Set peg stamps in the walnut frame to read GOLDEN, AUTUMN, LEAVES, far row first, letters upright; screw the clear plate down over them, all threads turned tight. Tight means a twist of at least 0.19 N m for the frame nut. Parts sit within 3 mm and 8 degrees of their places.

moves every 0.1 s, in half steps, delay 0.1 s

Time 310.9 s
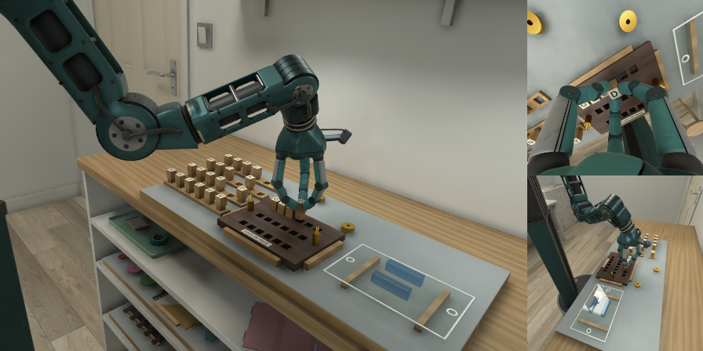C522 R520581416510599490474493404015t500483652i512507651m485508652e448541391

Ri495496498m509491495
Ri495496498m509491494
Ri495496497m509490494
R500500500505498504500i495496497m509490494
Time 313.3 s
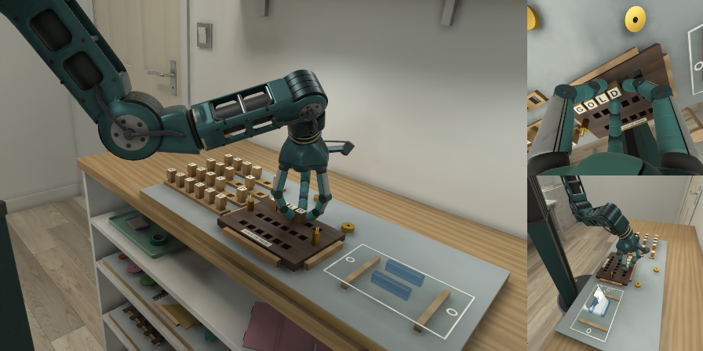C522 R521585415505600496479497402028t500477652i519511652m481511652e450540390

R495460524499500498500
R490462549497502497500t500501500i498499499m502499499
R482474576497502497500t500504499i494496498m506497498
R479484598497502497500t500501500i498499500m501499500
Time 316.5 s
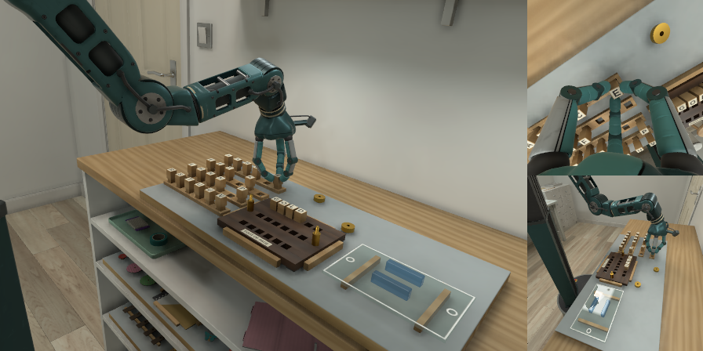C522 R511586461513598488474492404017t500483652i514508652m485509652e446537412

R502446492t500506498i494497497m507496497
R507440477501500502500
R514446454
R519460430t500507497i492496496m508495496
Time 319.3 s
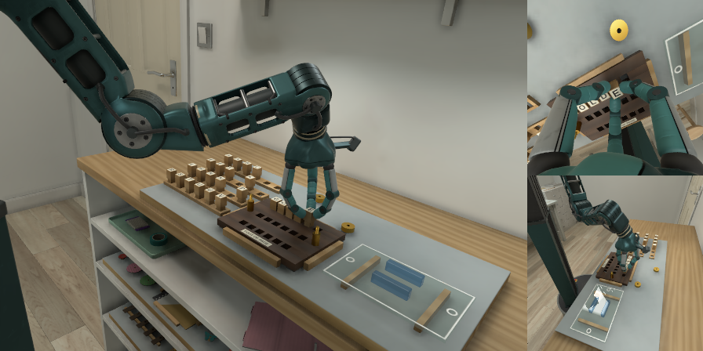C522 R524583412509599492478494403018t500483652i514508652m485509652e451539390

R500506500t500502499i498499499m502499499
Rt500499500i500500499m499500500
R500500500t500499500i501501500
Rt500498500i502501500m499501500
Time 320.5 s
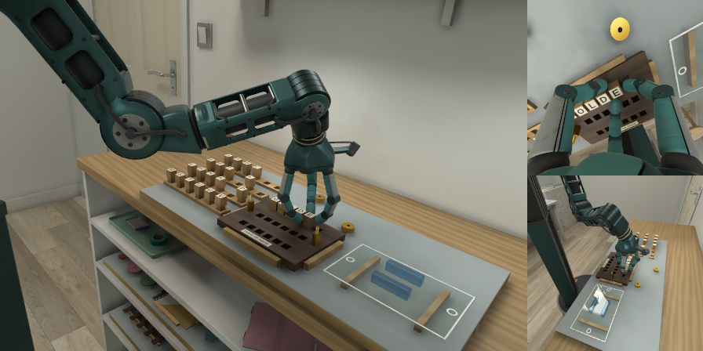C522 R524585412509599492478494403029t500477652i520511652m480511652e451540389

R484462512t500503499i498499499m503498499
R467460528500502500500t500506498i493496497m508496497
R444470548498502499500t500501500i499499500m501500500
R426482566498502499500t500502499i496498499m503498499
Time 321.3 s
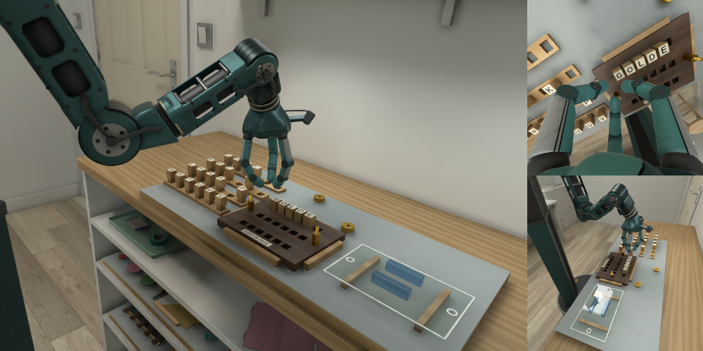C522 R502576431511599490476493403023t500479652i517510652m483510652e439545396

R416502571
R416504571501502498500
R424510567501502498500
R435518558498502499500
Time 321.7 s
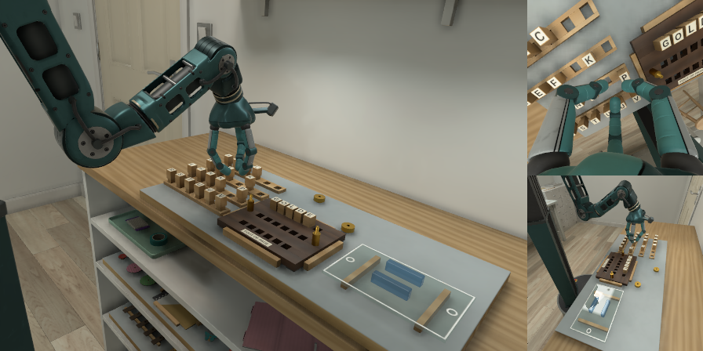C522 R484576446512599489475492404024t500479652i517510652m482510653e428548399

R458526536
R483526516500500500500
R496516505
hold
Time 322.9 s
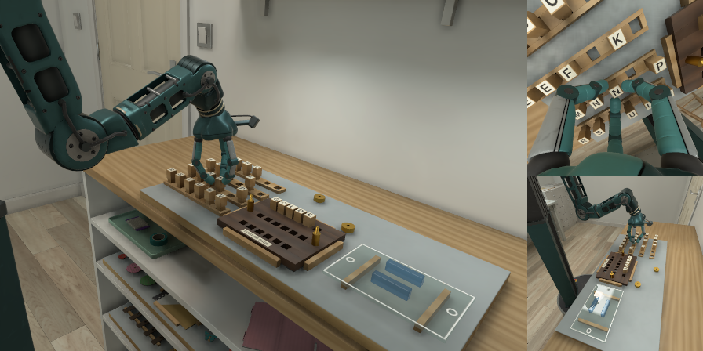C522 R477586453512599488474491404024t500479652i517510652m482510653e422550398

Rt500503500i498499500m503498500
Rt500505500i496498500m505497500
R500500500t500505500
Rt500501500i499500500m501499500
Rt500504498i495497497m505497497
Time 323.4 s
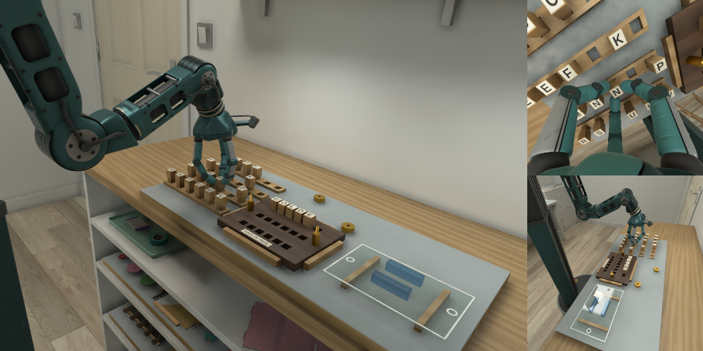C522 R477586453512599488474492404020t500482653i516509653m485509653e421550398

Rt500507496i491495495m510494494
R500500500t500509495i489493494m512493493
R500488500
R500472500t500506498i494496497m508496496
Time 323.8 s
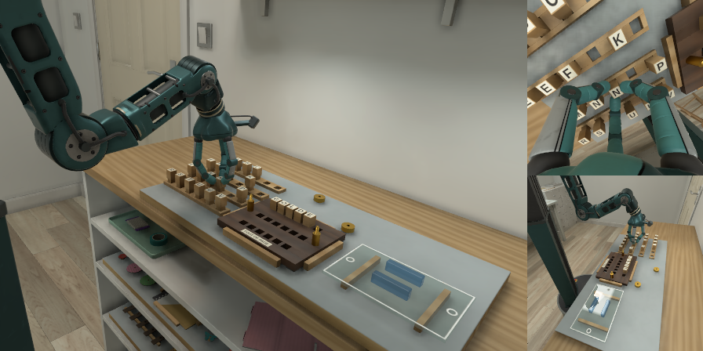C522 R477586453512599488474492404017t500482652i515509652m486508652e421550398

R506452495
R514440489
R533442472t500506497
R553452455
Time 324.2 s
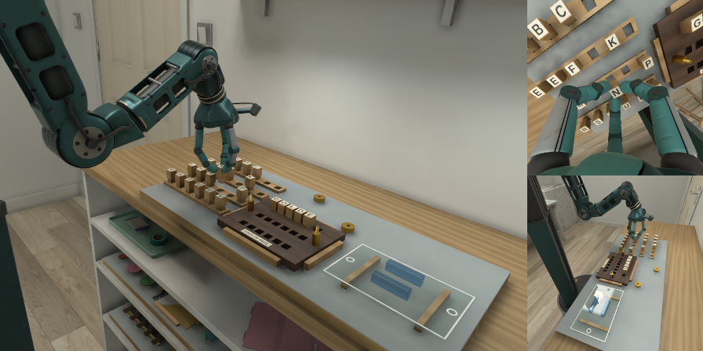C522 R478577452513599488474492404018t500482653i515508652m485508652e424549401

R568470439501500502500
R577484431
R582494428
R581498430500500500500
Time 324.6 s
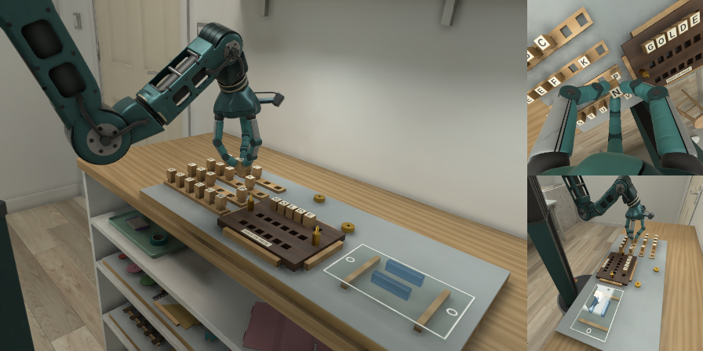C522 R491570440511599489474493404018t500482652i515508652m485508652e433547399

R581500430
R582500428501500502500
R580500428
R580502428
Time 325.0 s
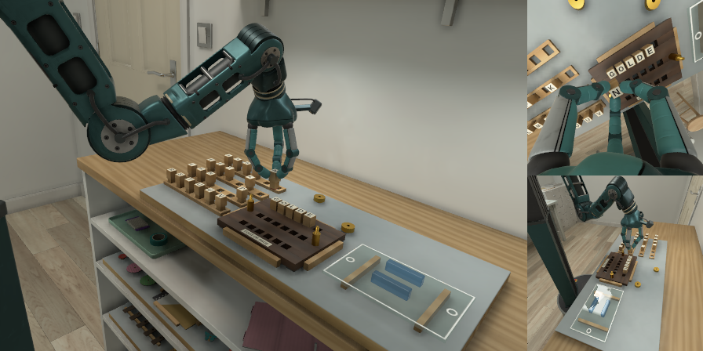C522 R509569425510599490474493404018t500482652i515508652m485508652e444543395

R576508433
R568516441500500500500
R545532459t500507497i493495496m509494495
R525544480t500508497i492495496m510493495
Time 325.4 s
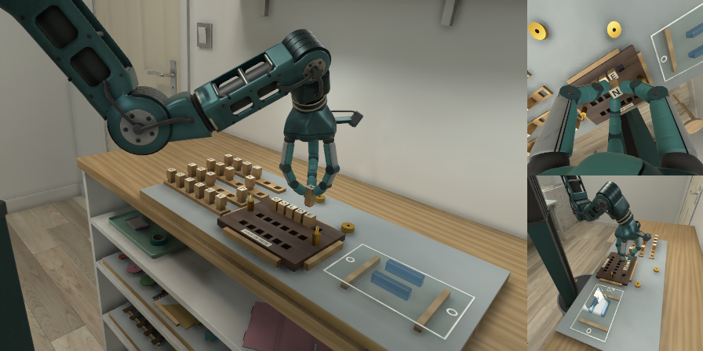C522 R525571410509599490474493404018t500482652i515508652m485508652e454537390

R508542494501498498500t500509496i491494495m511493494
R501532498m510493494
R498518499t500507497i493495497m509494495
Rt500506497i495496497m507495496
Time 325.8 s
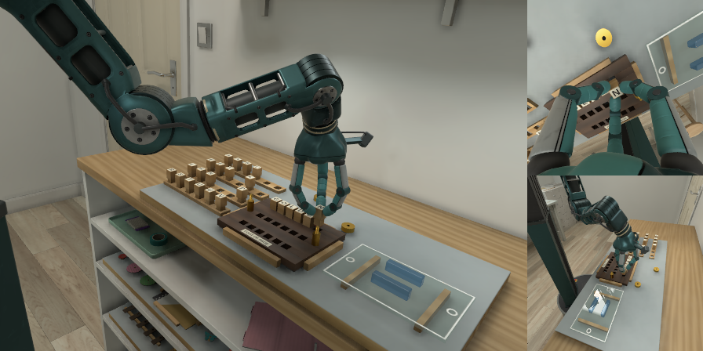C522 R528580408509599491475494403017t500483652i514508652m486508652e455537388

Rm507494496
Ri495496497m507494496
R499500502m507494496
R499500502502500501500i495496498m507494497
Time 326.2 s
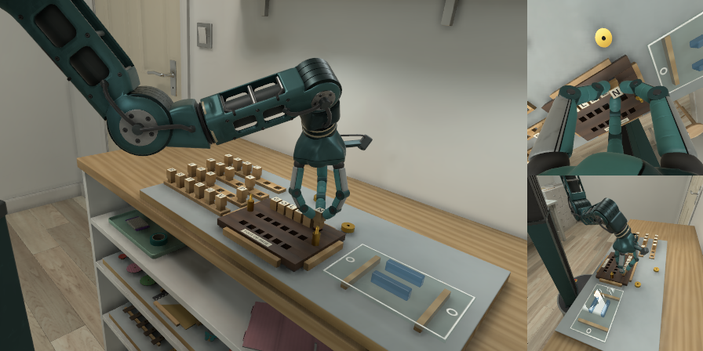C522 R528581408510599491475494403018t500482652i515508652m485508652e454538388

R499502502i495496498m507494497
R500506500i495496498m507494496
R500510500t500506498i494496498m507494496
R500512500m507494496
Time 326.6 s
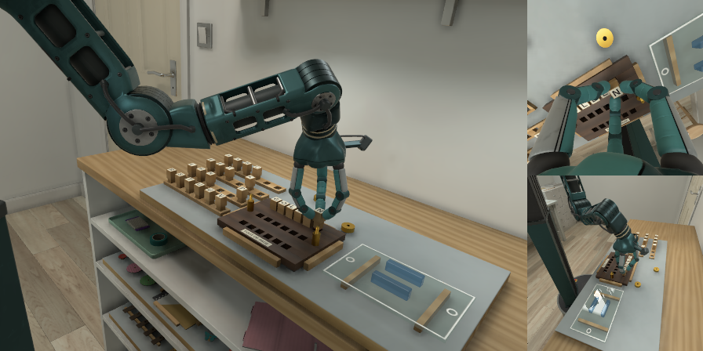C522 R528581408510599492475494403018t500482652i515509652m485508653e454538388

R500516500i494496497m507494496
R500516500i494496497m507494496
R500514500t500505498i496497498m505495497
R500508500t500502499i499499499m502498499
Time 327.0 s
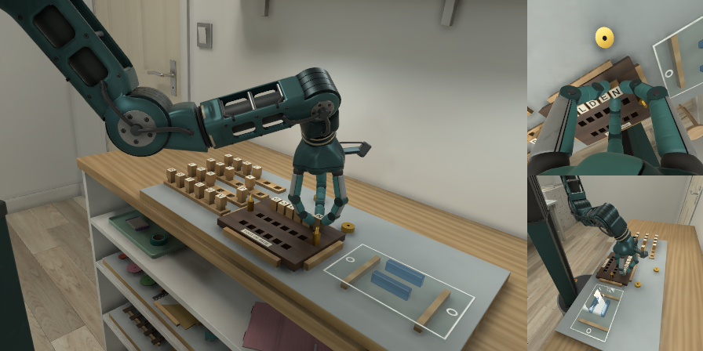C522 R528584408509599492475494403018t500482652i515508652m485508653e454538388

Rt500499500i501500500m499500500
Rt500498500i501501500
Rt500498500i502501500m498501500
Rt500498500i502501500m498501500
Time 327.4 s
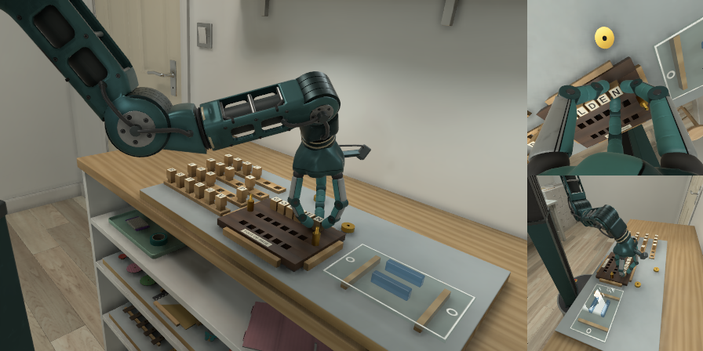C522 R528585408510599492475494403021t500481653i516509652m484509653e454538388

Rt500496500i503502500m496502500
Rt500497500i503502500
hold
hold
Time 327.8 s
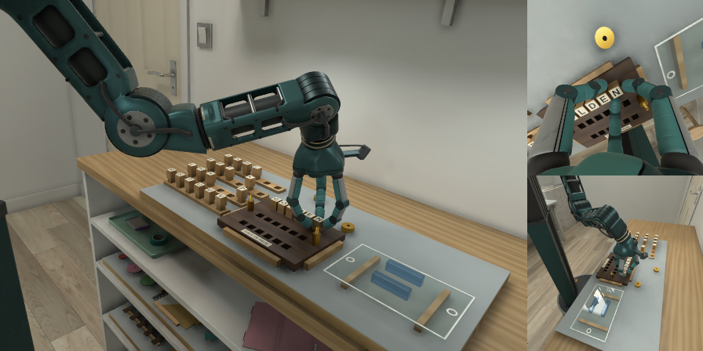C522 R528585408510599492475494403028t500477653i519511652m481511653e454538388

R500498500
R500488500
R499476504
R492464514
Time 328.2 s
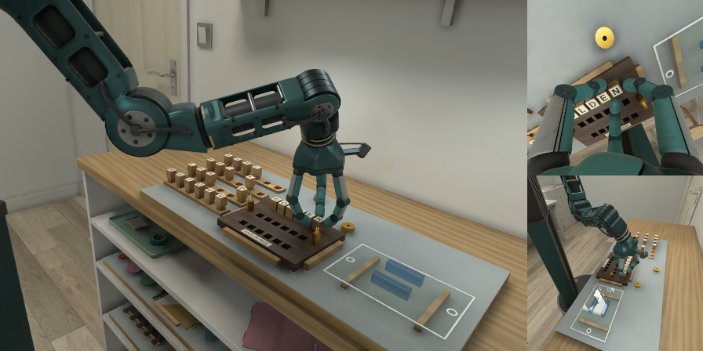C522 R528584408510599492475494403030t500477653i520511652m480512653e454538388

R483460528t500503500i498499500m502499500
R470468554t500503499i496498499m505497498
R458478577498500499500t500502500i499499500m502499500
R452490590
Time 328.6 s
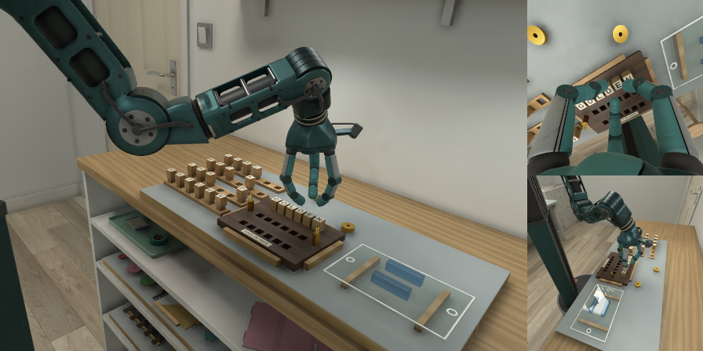C522 R523577416510599492475494403024t500479652i518510652m483510652e453538391

R450498592
R450500592500502500500
R450498592
R450500592499500498500
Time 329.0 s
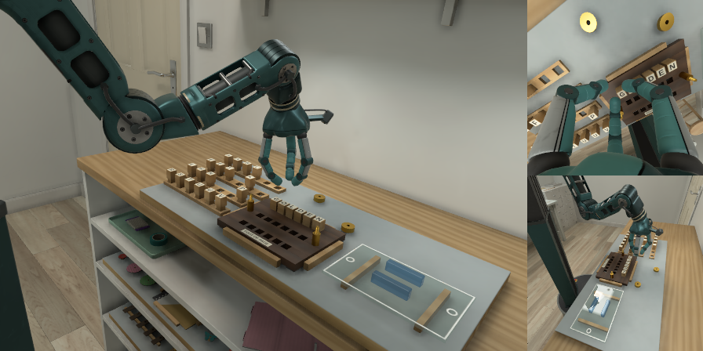C522 R513576436510599491474493404025t500479652i518510652m482510653e447541399

R450500592
R450500592
R450500592500500500500
R450500592
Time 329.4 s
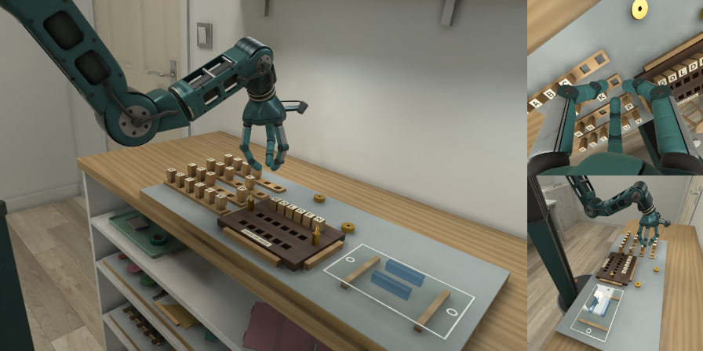C522 R502576455511599490474493404025t500479652i518510652m482510653e442541407

R450500592500500500500
R450500592
R451502590501500498500
R455512581499500498500
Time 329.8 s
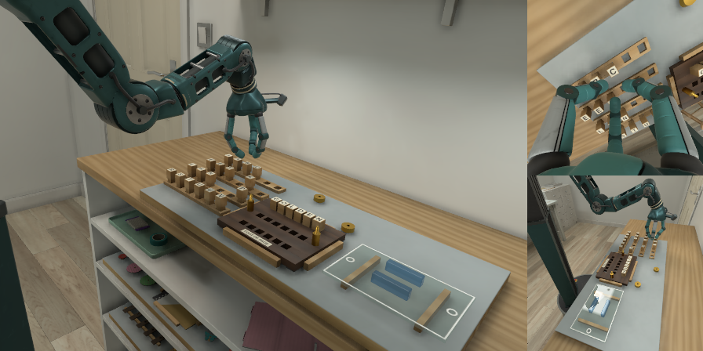C522 R492576475511599489474492404025t500479652i518511652m482510653e439539417

R464520566
R477522541
R490522518
R497514503
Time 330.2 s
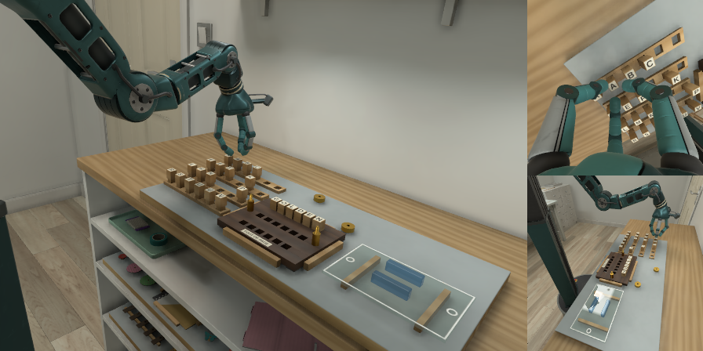C522 R485580487512598488474491404025t500479652i518511652m482510653e436536424

hold
R500500500500500500500
hold
hold
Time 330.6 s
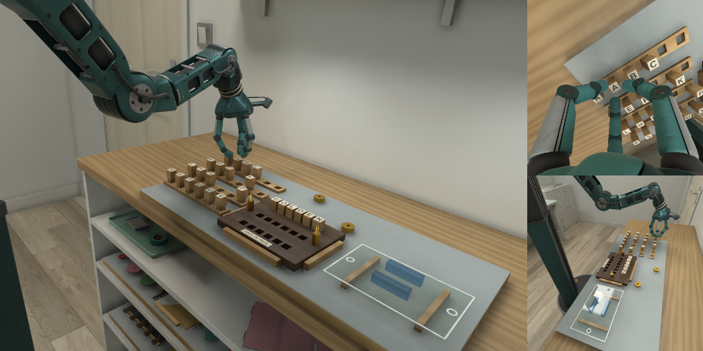C522 R485581487512598488474491404025t500479652i518511652m482510653e436536424

R498512499
R498524499
R498524499
R500518500
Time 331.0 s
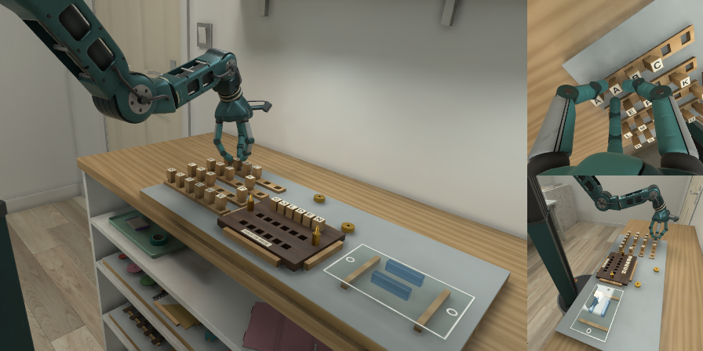C522 R485584487512598488474491404025t500479652i518511652m482510653e435536424

hold
hold
hold
Rt500505500i496498500m505497500
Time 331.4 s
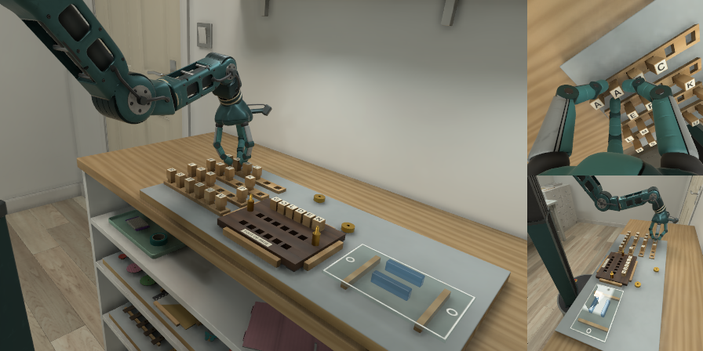C522 R485586487512598488474491404025t500479652i518511652m482510653e435536424

hold
Rt500505500i496498500m505497500
Rt500502499i498499499m503498498
Rt500505497i494497497m507496496
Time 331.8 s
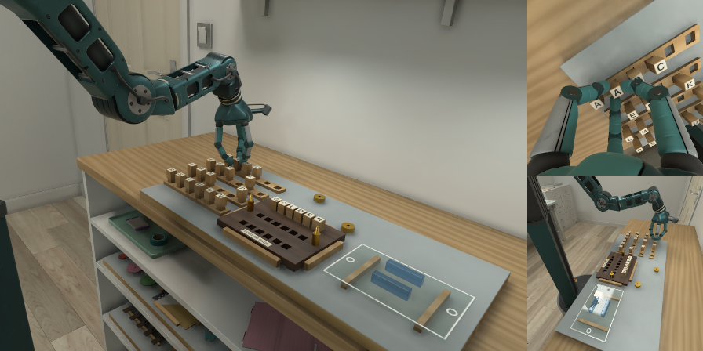C522 R485586487512598488474492404020t500482653i516509653m485509654e435536424

Rt500508496i490494495m511494494
R500494500t500509495i489494494m512493493
R500482500t500509496
R501462496
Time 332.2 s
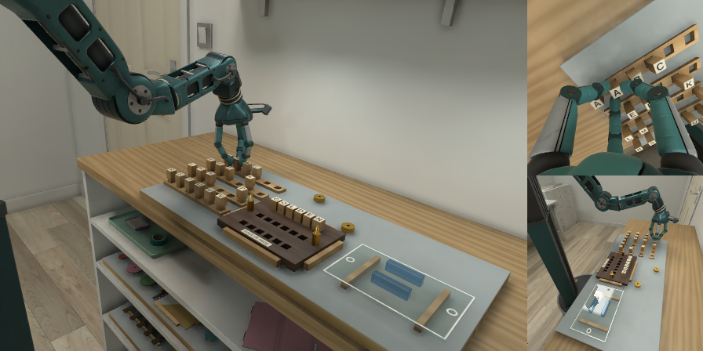C522 R485585487512598488474491404017t500483652i515509652m486508652e435536424

R501442490t500506497i494497497m507496496
R507436471t500506498
R513446443501500502500t500507497i494496497m508495496
R520462418t500508497i493495497m509494496
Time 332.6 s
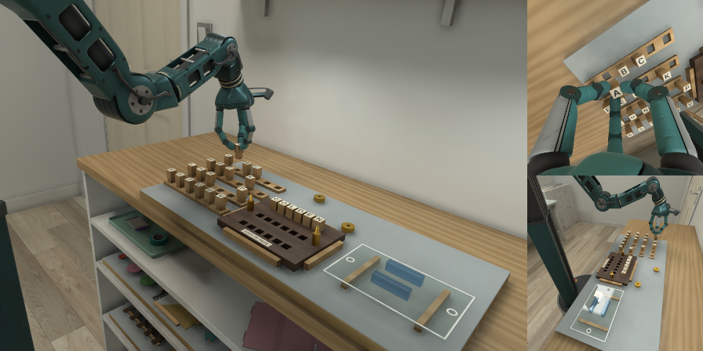C522 R486573483513599489474492404018t500482652i515509652m486508652e436536423

R523478402t500509496i492495496m510494495
R525492395499500502500i491494496m511493495
R525498393
R525500393499500502500
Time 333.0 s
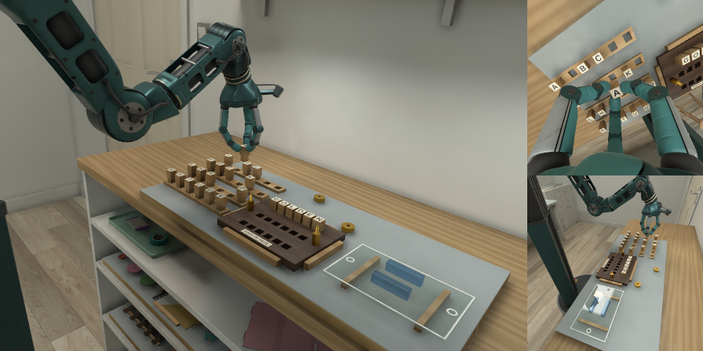C522 R490569462511599490474493404017t500483652i515509652m486508652e437541413

R525502393m510493494
R525502393499500502500
R525500393
R524504397499500502500
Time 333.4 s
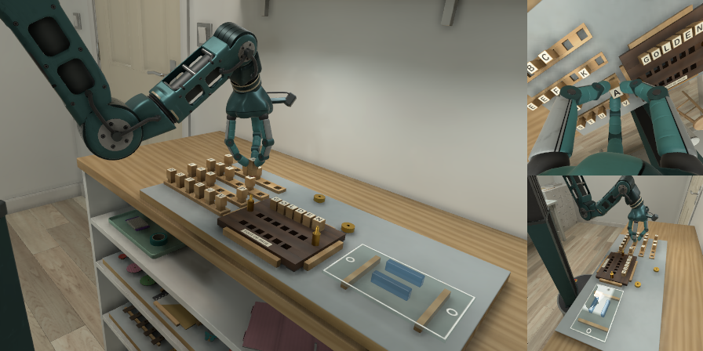C522 R496569439510599491475493404017t500483652i515509652m486508652e436545401

R523512400501498502500
R519526422
R510540453
R504546480i492494495m510493495
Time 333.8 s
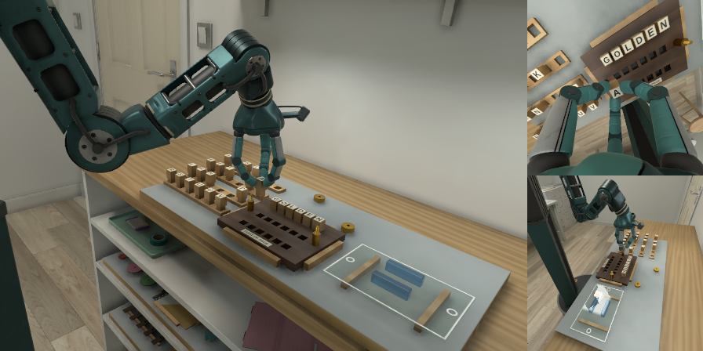C522 R500573421509599492476494403017t500483652i515509652m486508652e436547392

R502540494i492494495m510493495
R500526500i492494496m510493495
R500512500t500509496i492494496m510493495
R500502500t500507497i495496497m506494496
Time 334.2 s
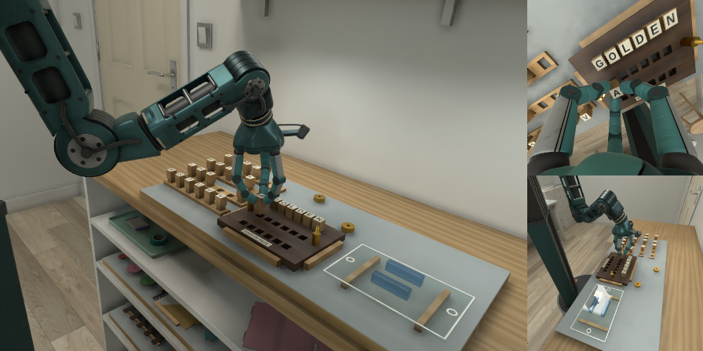C522 R500580419509599491475494403017t500483652i515509652m486508653e433548390

Ri495495497m506494496
Ri495495497m506494496
R500500500500496500500i495495497m506494496
R498500499502486499500i495495497m506494496
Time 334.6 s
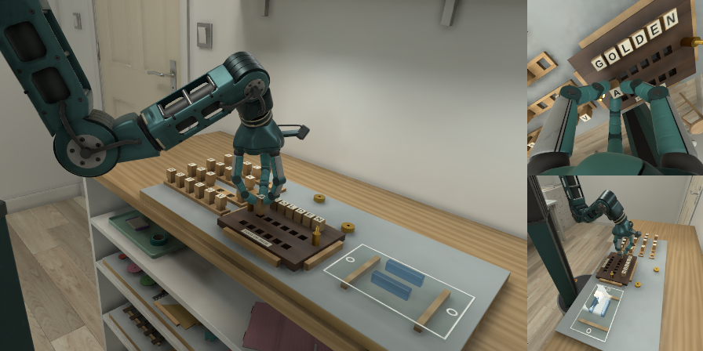C522 R500581419510599491476494403018t500483652i515509652m486508652e432548390

R498502499503484497500i495495498m506494497
R498506499i495495498m506494497
R500512500i495495498m506494497
R500516500i495495497m507494496
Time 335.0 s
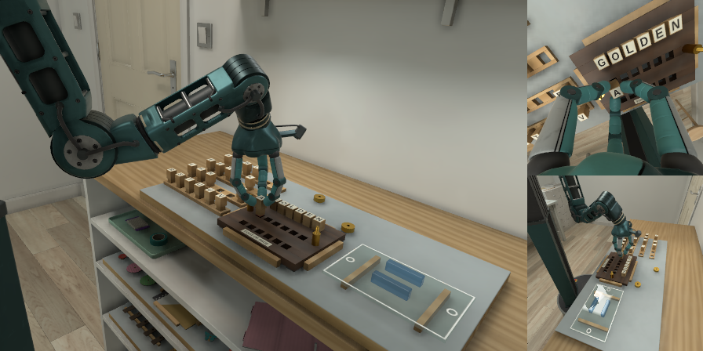C522 R500581419512599493483495401018t500483652i515509652m485508652e432549390

R500518500i495495497m507494496
R500516500i495495497m506494497
R500510500t500504499i498498499m503497499
R500504500t500501500i500500501m500500501
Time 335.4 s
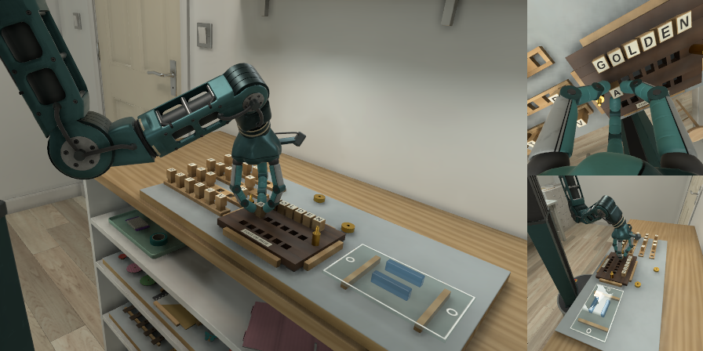C522 R500585419511599493483495402018t500483652i515509652m485508652e431549389

Rt500499500i501501500m499500500
Rt500498500i501501500m499501500
Rt500498499i502501499m498501499
Rt500497499i503501499m498501499
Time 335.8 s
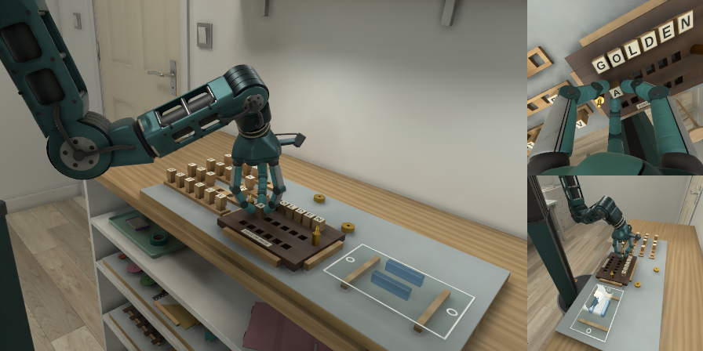C522 R500585419511599493483495402022t500480653i516510652m484509653e431549389

Rt500497500i503502500m496502500
Rm497502500
hold
hold
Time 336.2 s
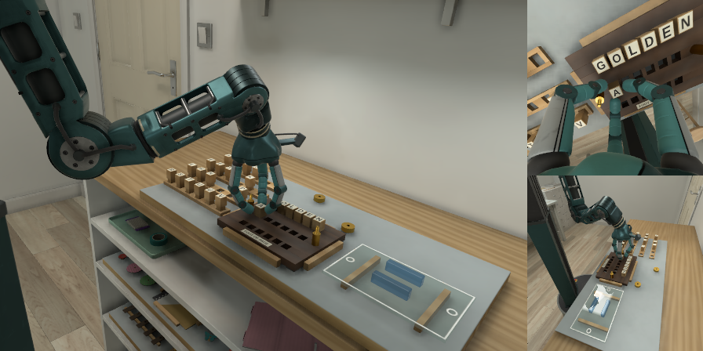C522 R500585419512599493483495402028t500477653i519511652m480511653e431549389

R500494500
R500484500
R493472504
R483460509498502499500
R462462522t500502499i499499499m502499499
